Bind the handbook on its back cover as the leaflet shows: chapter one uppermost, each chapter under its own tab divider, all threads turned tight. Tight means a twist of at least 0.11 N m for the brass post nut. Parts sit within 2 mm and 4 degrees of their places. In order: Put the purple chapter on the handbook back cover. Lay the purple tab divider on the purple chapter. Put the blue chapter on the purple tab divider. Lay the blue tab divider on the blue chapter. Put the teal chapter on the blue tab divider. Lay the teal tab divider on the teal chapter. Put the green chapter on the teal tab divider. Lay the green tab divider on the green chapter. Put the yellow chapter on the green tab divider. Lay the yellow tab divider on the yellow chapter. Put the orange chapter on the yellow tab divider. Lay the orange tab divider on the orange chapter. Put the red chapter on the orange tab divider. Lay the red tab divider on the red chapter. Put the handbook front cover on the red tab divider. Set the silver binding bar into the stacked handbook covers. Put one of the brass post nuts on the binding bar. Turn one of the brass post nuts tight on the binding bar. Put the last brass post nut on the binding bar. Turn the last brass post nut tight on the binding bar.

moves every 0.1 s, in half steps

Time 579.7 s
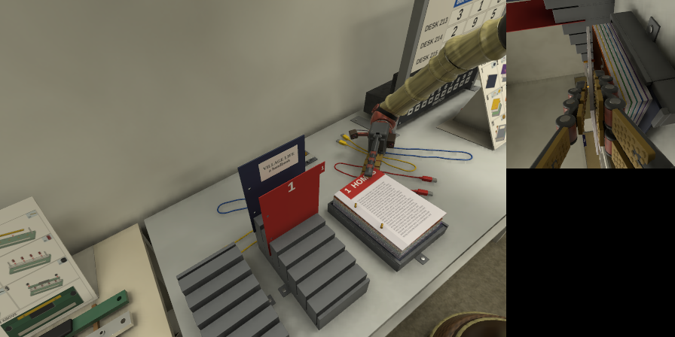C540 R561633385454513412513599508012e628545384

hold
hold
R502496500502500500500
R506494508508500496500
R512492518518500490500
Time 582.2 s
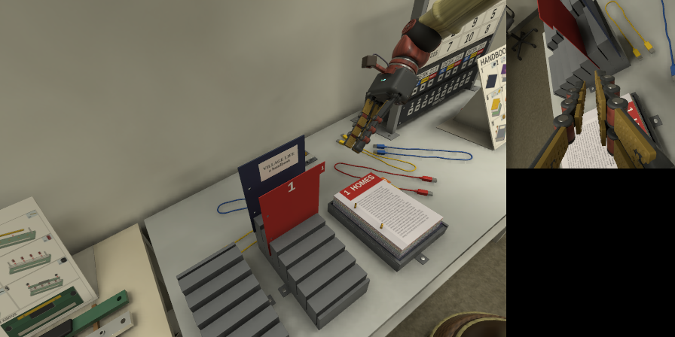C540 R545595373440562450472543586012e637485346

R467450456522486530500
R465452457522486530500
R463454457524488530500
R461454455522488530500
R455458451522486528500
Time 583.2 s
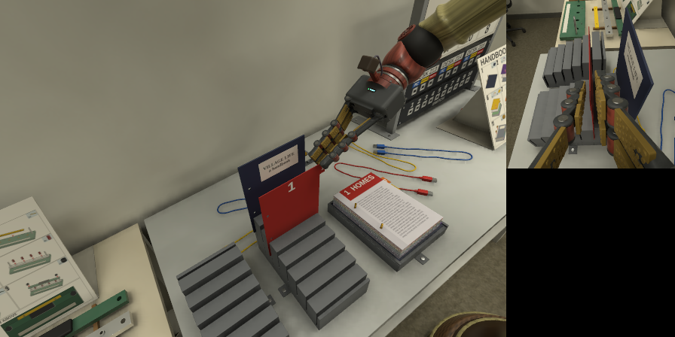C540 R520585350427552456448499585012e635482330

R466522476
R474518480
R480514484
R484512486
hold
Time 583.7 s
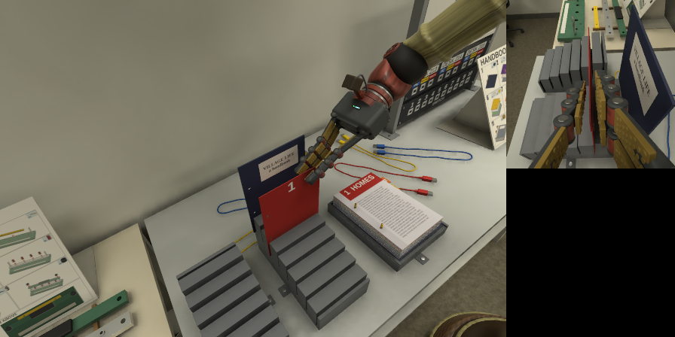C540 R513590346427552456448500585012e630485330

R500500496
R504496500
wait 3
R502496500500500500488
hold
R504496500
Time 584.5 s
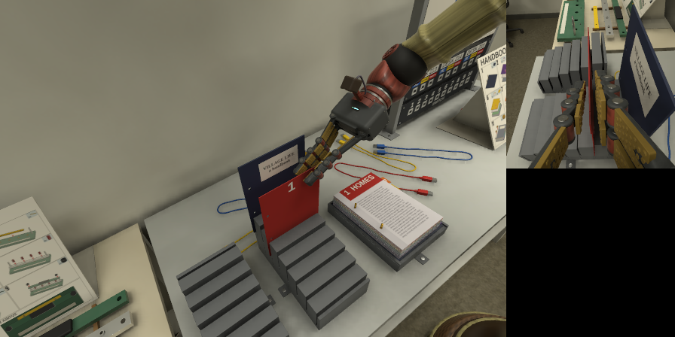C540 R513590346427552456448500585012e629486330

hold
hold
hold
hold
hold
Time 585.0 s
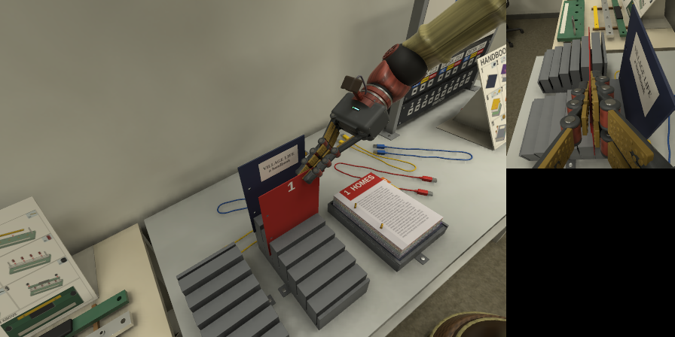C540 R513590346427552456448500585001e629486330

hold
hold
R506494500
R514480504
R524464512
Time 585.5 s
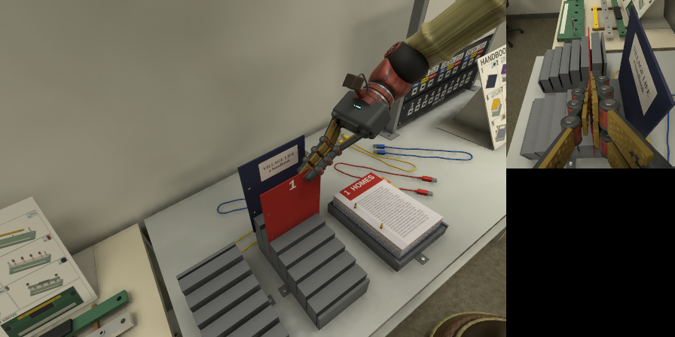C540 R514588347426552456448499586000e630485329

R536446519
R546434525
R554420531
R558418533496500498500
R561444537486500490500
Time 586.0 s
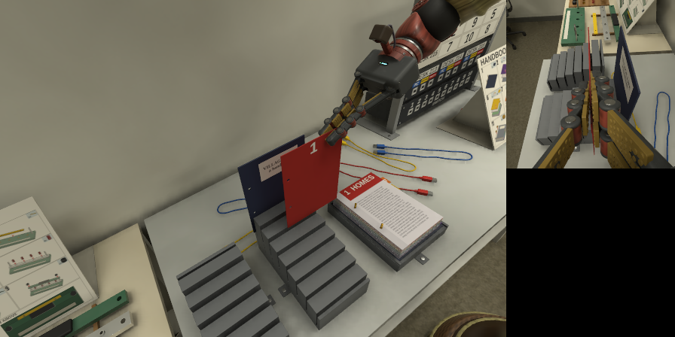C540 R527571354427551456449501586000e641476327

R557478539476502482500
R547510537468502478500
R538526533468502478500
R534536528468502476500
R532536524468502476500
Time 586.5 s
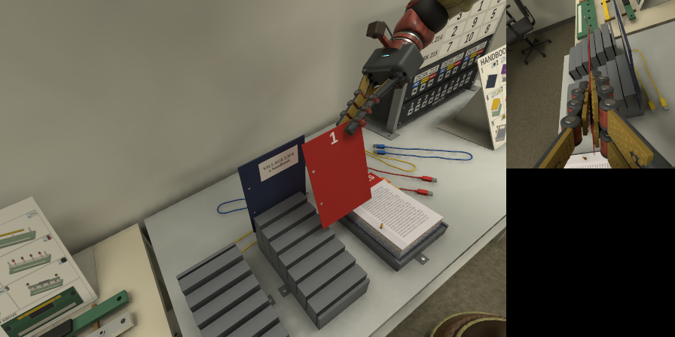C540 R537576363436551443454533582000e639478337

R532538522468502478500
R530540524468504478500
R530540526468504478500
R530540526468504476500
R530540524470502478500
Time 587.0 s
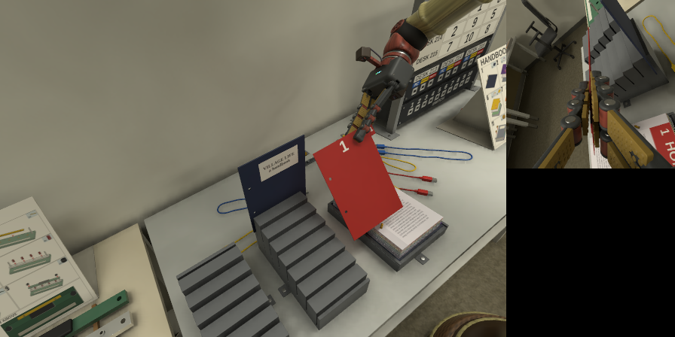C540 R543585368443546432464561571000e634488351

R528540522470502478500
R528542522468504478500
R528542524468504476500
R530542524468504478500
R528540524470502478500
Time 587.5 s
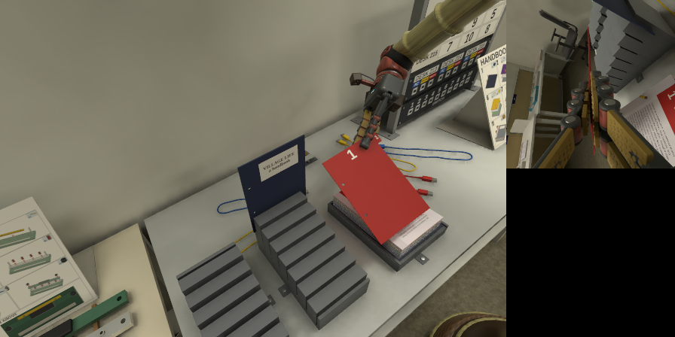C540 R551598375450535421482586549000e630501364

R530542524468504478500
R528544522468504478500
R528546522468504478500
R528548524470502478500
R526548522472502480500
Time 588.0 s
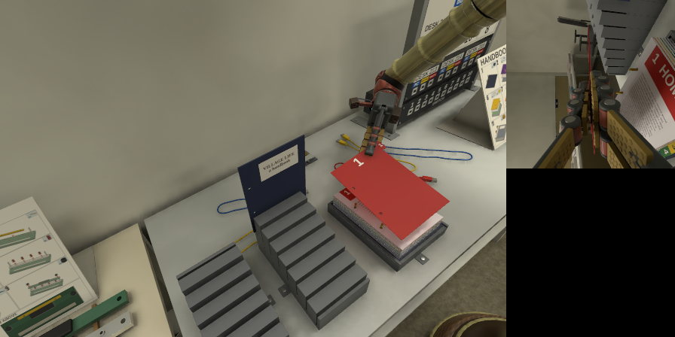C540 R557610382454521414501597523000e628519376

R522548518476504482500
R518546514480504484500
R516544510484502488500
R512542506488500492500
R506536504494502496500
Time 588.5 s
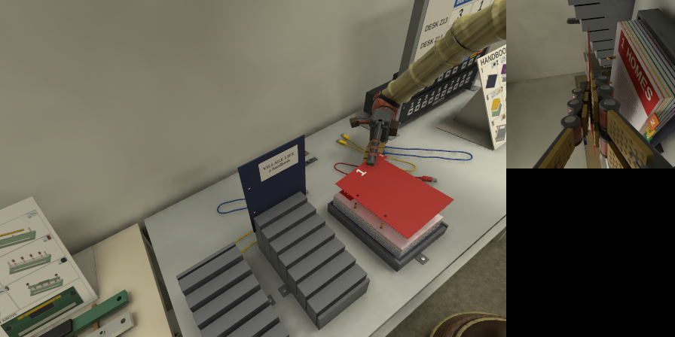C540 R561623385454513412512599508000e628535383

R504530502498502498500
R504524500
R504514498
hold
Re502528492
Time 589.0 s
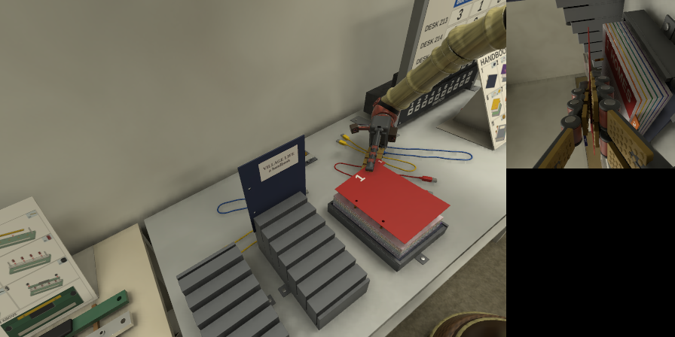C540 R561627385454513412513599508000e628539385

Re502528492
Re504528494
Re500524496
hold
Re500524496
R500498498
R500502498
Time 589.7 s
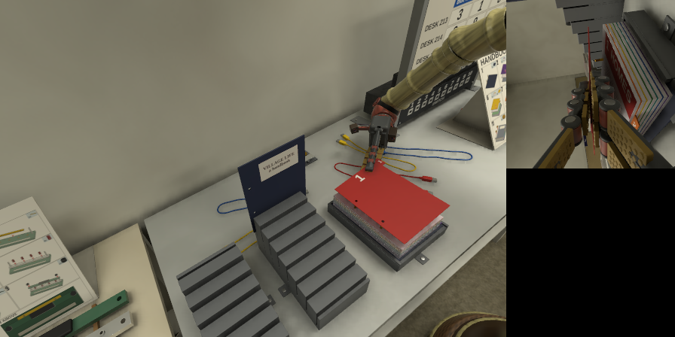C540 R561628385454513412513599508000e628540384

R500506498
R502508498
R502508498
R504508498
R502508500
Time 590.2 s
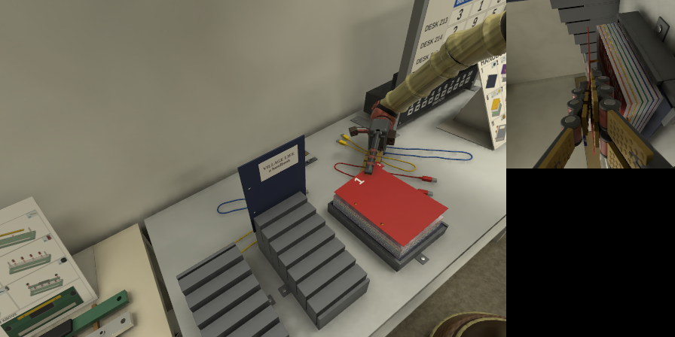C540 R561630385454513412513599507000e628543384

R502506500
Re500528496
hold
R502496498
hold
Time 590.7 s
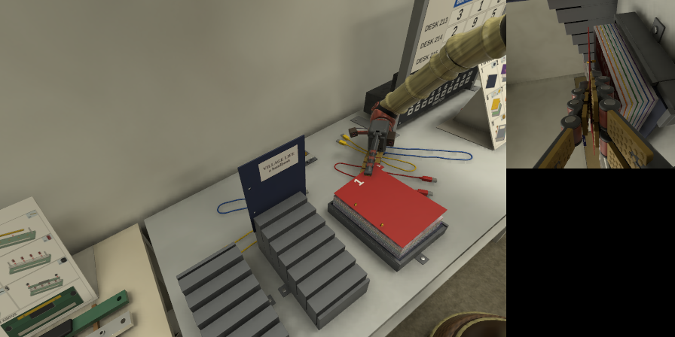C540 R561631385454513412513599508000e628544384

R502498498500500500510
R502496498500500500506
hold
hold
hold
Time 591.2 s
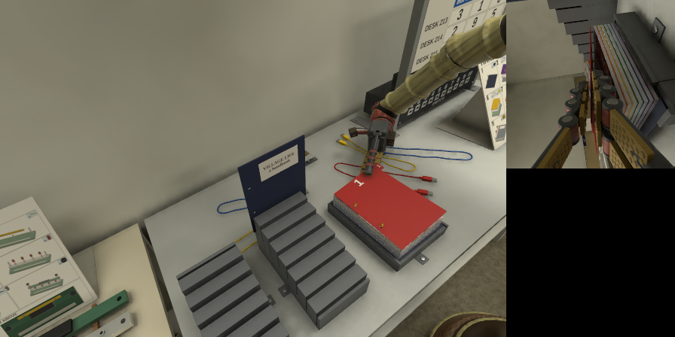C540 R561631385454513412513599508009e628544384

hold
R504498500
R508496508508500496500
R512494518518500490500
R514488526528500486500
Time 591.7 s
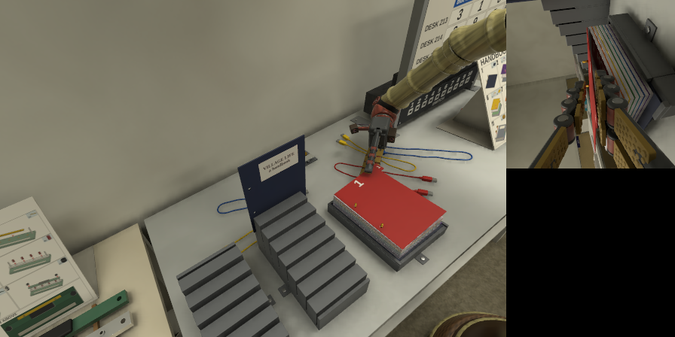C540 R562631387455522414517597515012e629541384

R518490530532500484500
R518490534536500483500
R520492534536500481500
R518490534536500481500
R516486530536498483500
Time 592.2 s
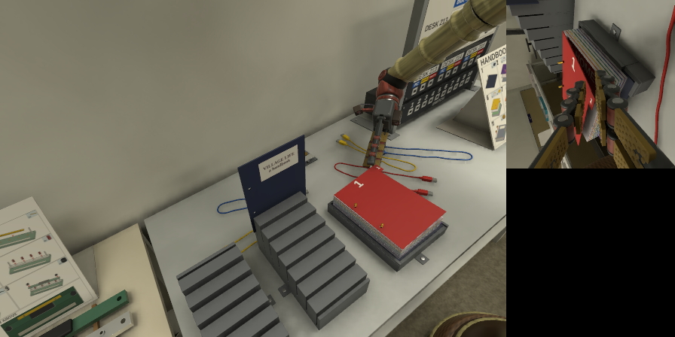C540 R566630396459552425531585542012e632524380

R502458518532496496500
R486428502528492510500
R472416488524488522500
R464424479524486528500
R460436475522486528500
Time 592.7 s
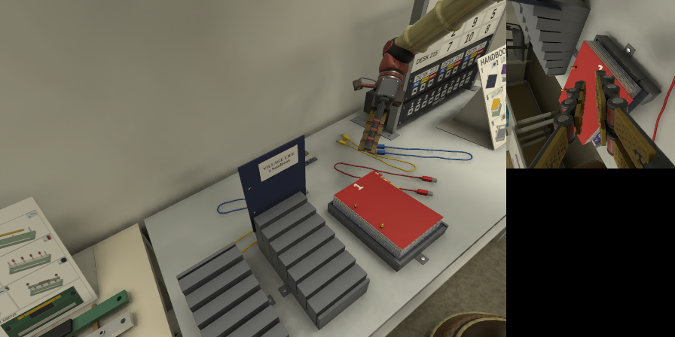C540 R561614395457564436516575564012e634506370

R458440473522486528500
R458440473522486528500
R458442471524486530500
R460442471524488530500
R460442471522488530500
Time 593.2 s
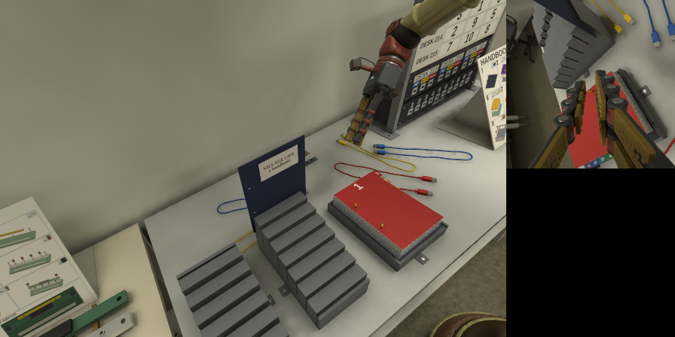C540 R549600388448565444491561579012e634494358

R460444471522486530500
R460444471522486530500
R458444471522486530500
R460444471522488528500
R458444471524488528500
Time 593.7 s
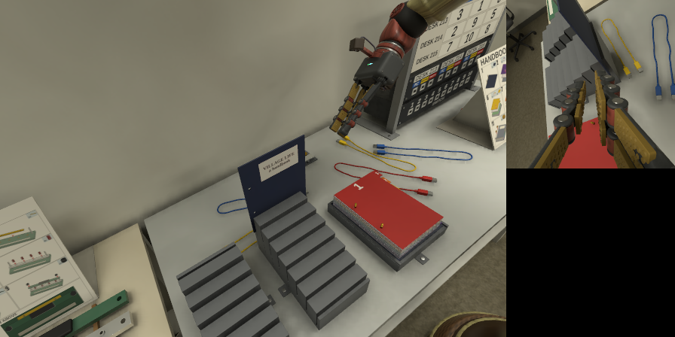C540 R538587380439561450469539587012e636486348

R458444471524486530500
R456446469522486530500
R454450469522486530500
R447452465522488530500
R441460459522488528500
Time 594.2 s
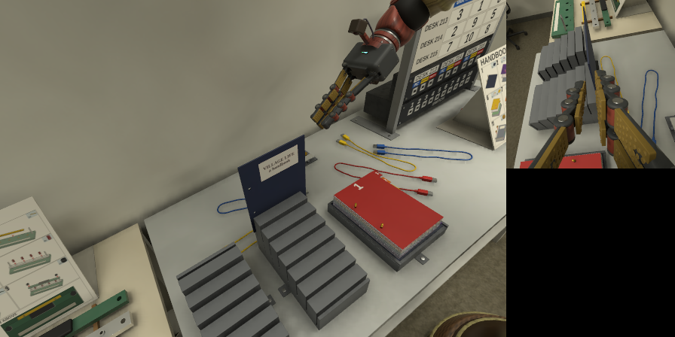C540 R524575372429554455452510587012e636482339

R437482455516490522500
R437508457510494514500
R445526465
R454528471
R466522476
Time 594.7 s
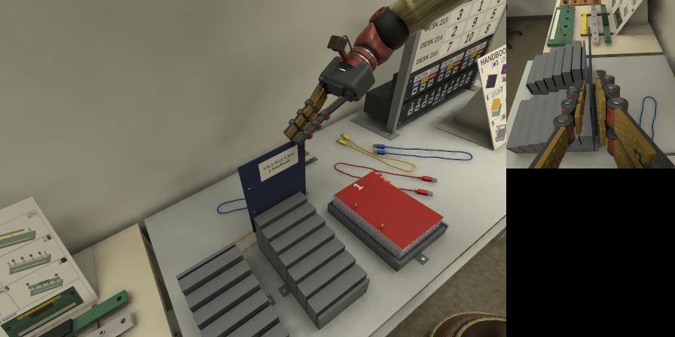C540 R509578363427552455448500585012e629485336

R476520480
R480514484
R484512486
R492506492
hold
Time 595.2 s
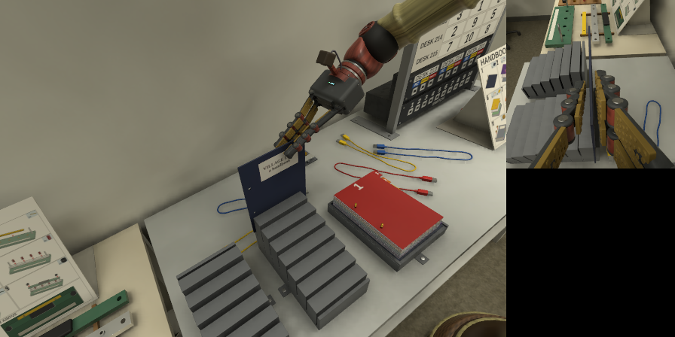C540 R504582360427552455448500585012e625488336

hold
hold
hold
R502496500500500500488
hold
hold
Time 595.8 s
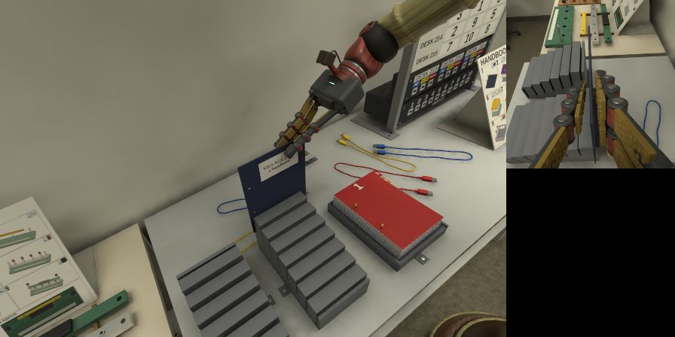C540 R505582360427552456448500586012e625488336

hold
hold
Re504524496
Re504524496
hold
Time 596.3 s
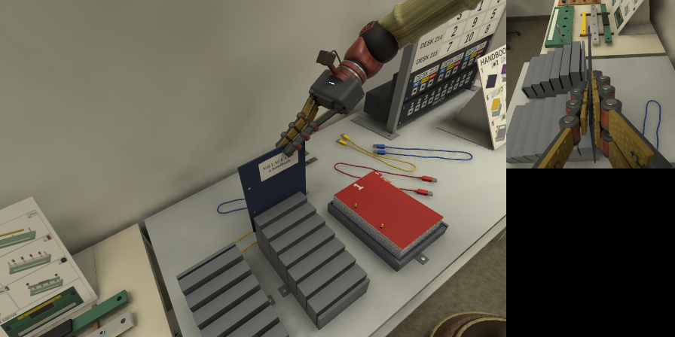C540 R505582360427552456448500586002e626490335

hold
hold
R510488502
R520472508
R532454516
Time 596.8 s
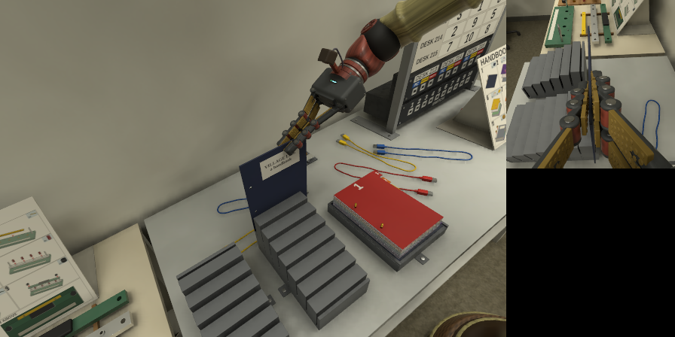C540 R506580360427552456448500586002e627489335

R542438523
R550426527
R556416531
R560430533492500494500
R564464533480500486500
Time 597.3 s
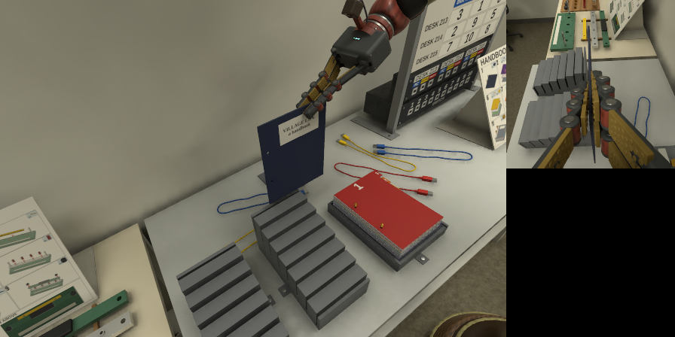C540 R518563367427552455449502586002e637479333

R558502529472502480500
R550528525468502478500
R542538519468502476500
R540544513468502476500
R538542513468504478500
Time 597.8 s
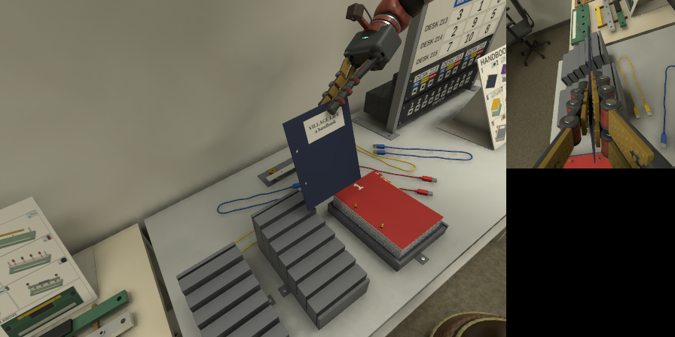C540 R530569374436551443454534582002e636483343

R540544511468504478500
R538546511468504478500
R536546511468502478500
R536548511468502478500
R536546513468504478500
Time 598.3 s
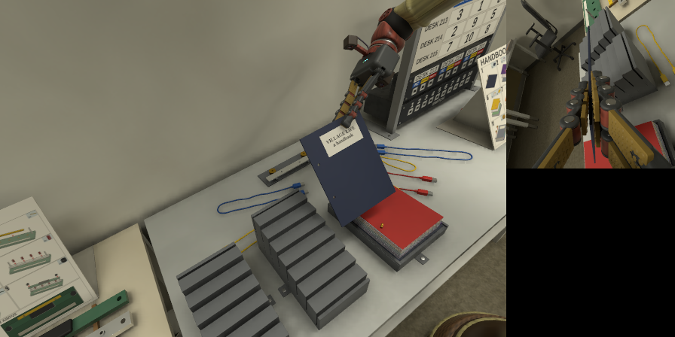C540 R539582377444545431466564569002e632493355

R536548511468504476500
R536548511470502476500
R536548511470502478500
R534546512468504478500
R536548511468504478500
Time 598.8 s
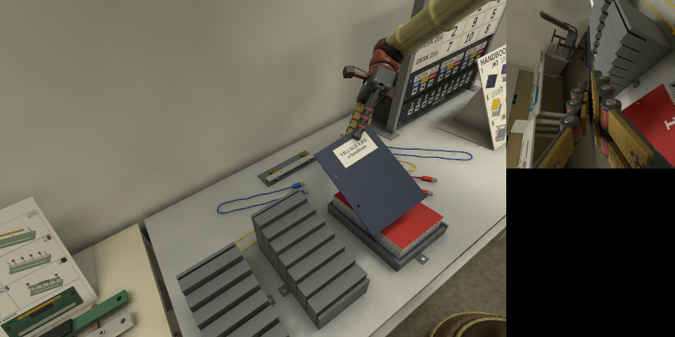C540 R547595380450535421483586549002e629506366

R536550511468504478500
R536550511468504478500
R536554511468502478500
R534556510470502478500
R530554510474502480500
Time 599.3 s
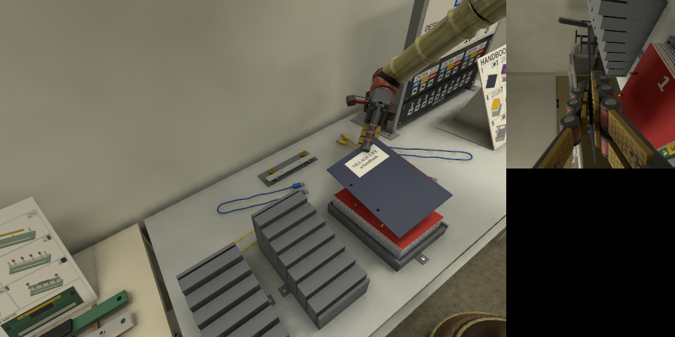C540 R556609384454521414502597523002e628523377

R526552508478504484500
R522548506482502486500
R516546504486502490500
R510540502492502494500
R506534500496502498500
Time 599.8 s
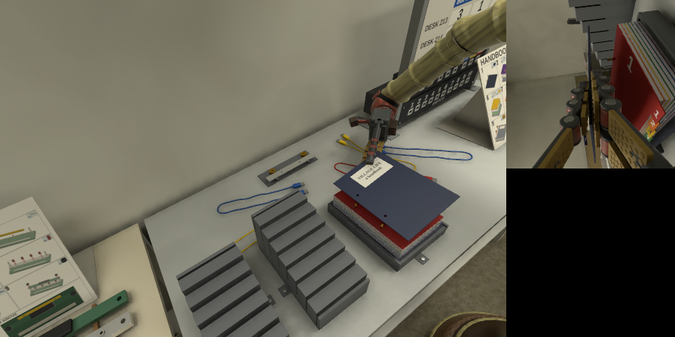C540 R560622385454513412512599508002e628537383

R502526500
R502518498
R502508498
hold
hold
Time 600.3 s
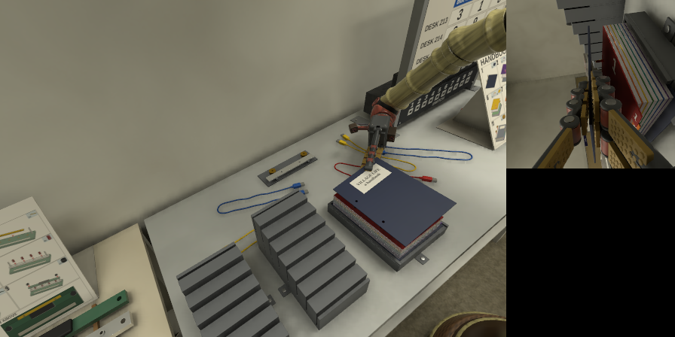C540 R560627385454513412513599508002e628541384

hold
R502498500
R502500502
R502504500
R502508500
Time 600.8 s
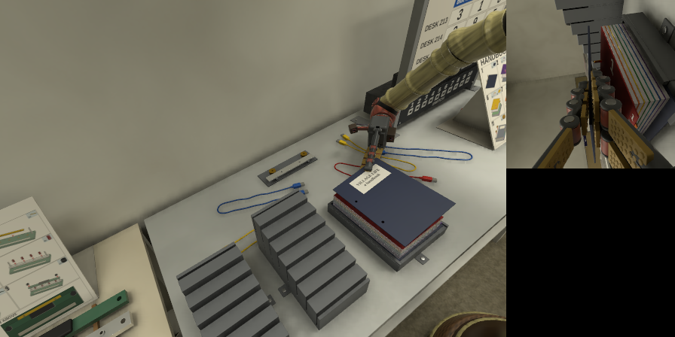C540 R560628386454513412513599508002e628541384

R502510498
R502508498
R502506498
R502504498
hold
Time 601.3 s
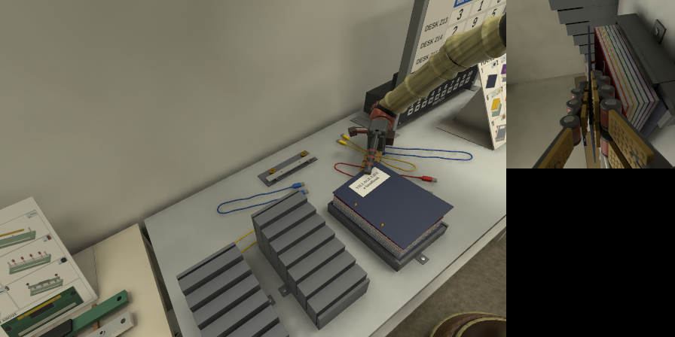C540 R560631386454513412513599508002e628544384

hold
hold
R504498500
R504500500500500500510
R502500498500500500506
Re500526496
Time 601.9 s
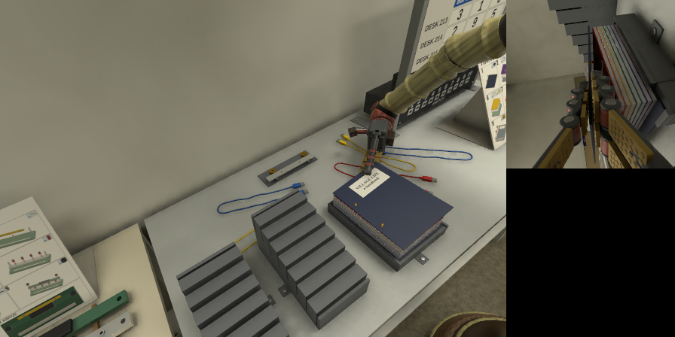C540 R560631386454513412513599508002e628544384

R502496498
hold
hold
R504496500
R508496508508500496500
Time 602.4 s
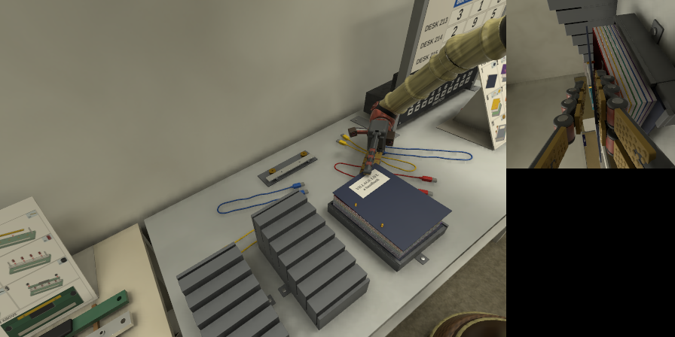C540 R561631386454513412513599508012e628545384

R512494518518500490500
R516490528528500486500
R518490532532500484500
R520488534534500482500
R518490534536500481500
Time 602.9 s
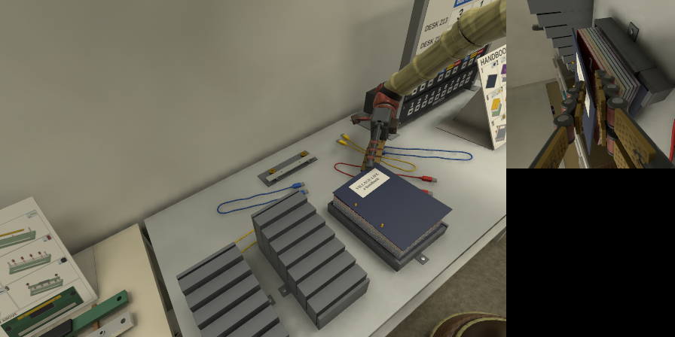C540 R564631392456537418524593529012e631532382

R518490534536500481500
R518490534536498481522
R516480530538494487500
R512468526540488493500
R506458512542476505500
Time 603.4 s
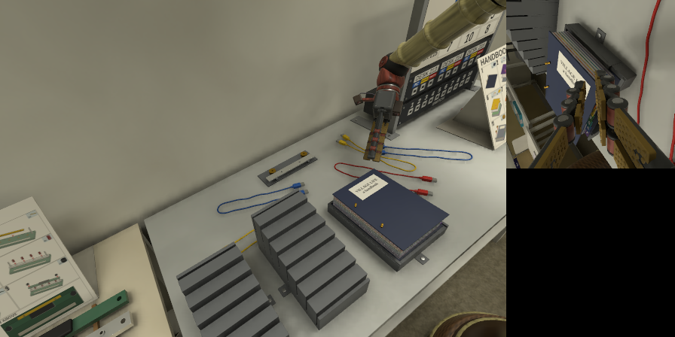C540 R568627401465566433533576557013e633515375

R498454502544464513500
R494456494546456517500
R494458492544452517500
R494460492542450515500
R496462492540450513500
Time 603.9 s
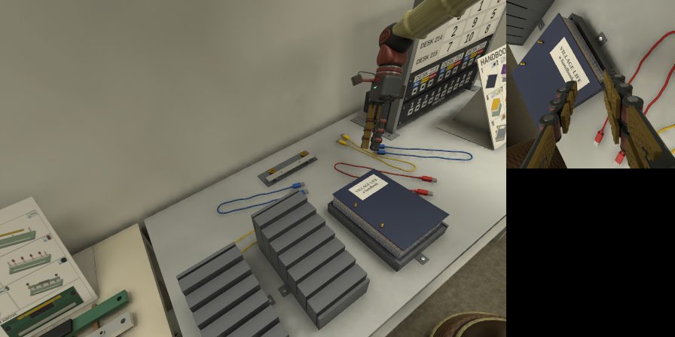C540 R567617400475584452497549587034e633498362

R496462492540448511500
R496462492538446507500
R494464490538444505500
R496466492536444503500
R496464492534444502500
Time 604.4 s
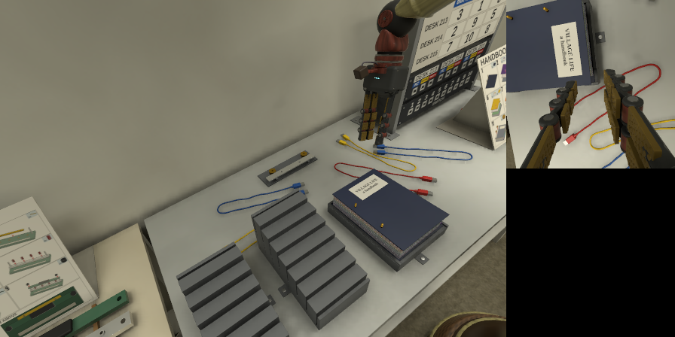C540 R565609398487596474451517586034e632487348

R496460494532444498500
R496460492530444496500
R496458492528446494500
R498456494524454492500
R498454496518464492500
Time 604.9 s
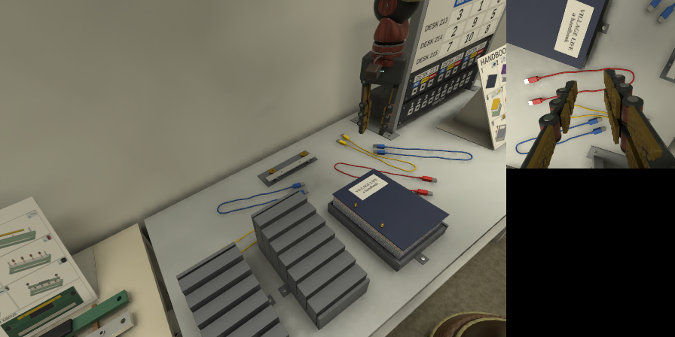C540 R563599396498600496417501556034e633479337

R502468498510480496500
Re498516496
Re496522502
hold
hold
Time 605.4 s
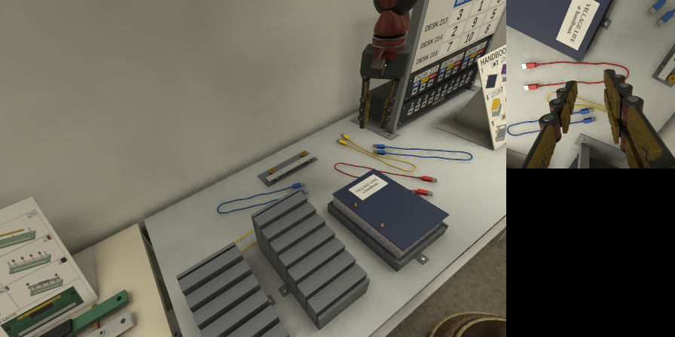C540 R563596397500600500413500549034e634479334

R502496496
hold
hold
B501507500
R504498500 B504520500
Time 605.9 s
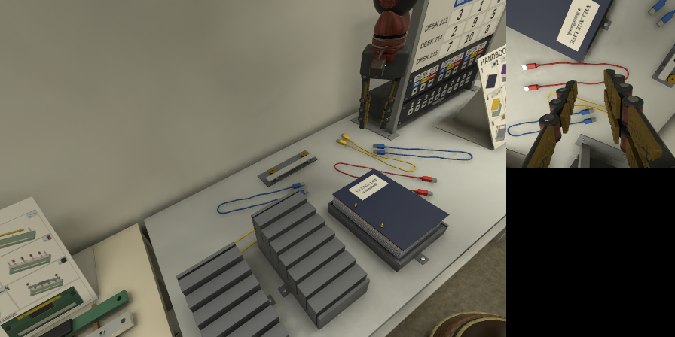C540 R563595396500600500413500549034e633479333

B506536500
B508548500
B510557500
B511561500
B511562500
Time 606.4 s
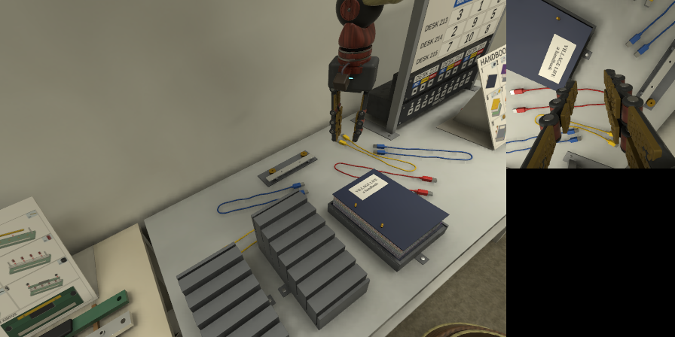C540 R540596385500600500413500549034e611479323

B510558500
B508549500
B506537500
B504523500
hold
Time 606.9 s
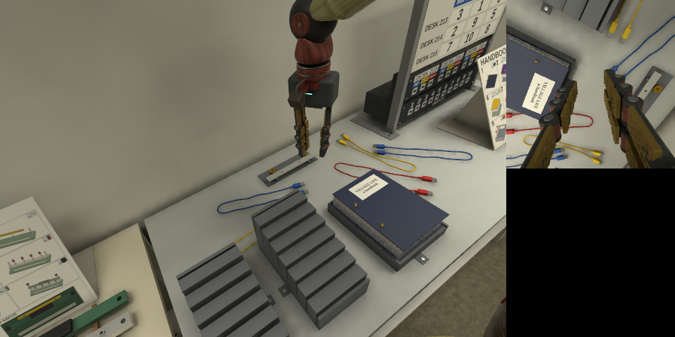C540 R519596375500600500413500549034e591479313

hold
hold
hold
hold
hold
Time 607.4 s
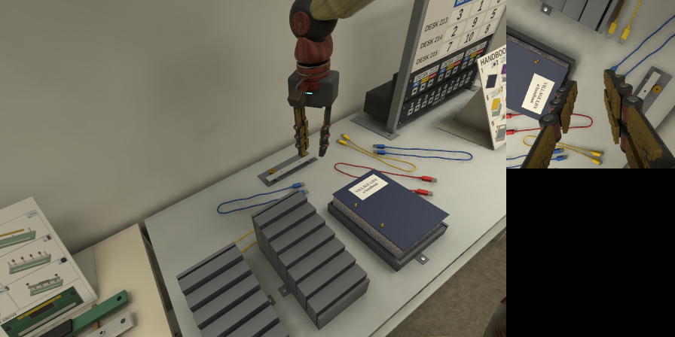C540 R520596375500600500413500549034e590479313

hold
hold
R498508524500504500500
R493522548500510500500
R487540572500518500500
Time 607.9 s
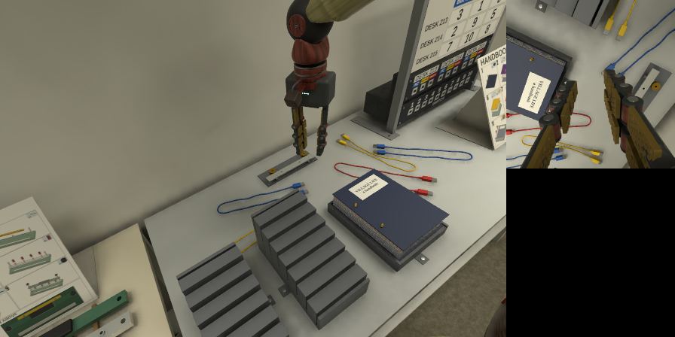C540 R519598380500600500414501551034e588482316

R485552582500524502500
R485558588502528502500
R485562588502530502500
R485560588502532502500
R487562586502530502500
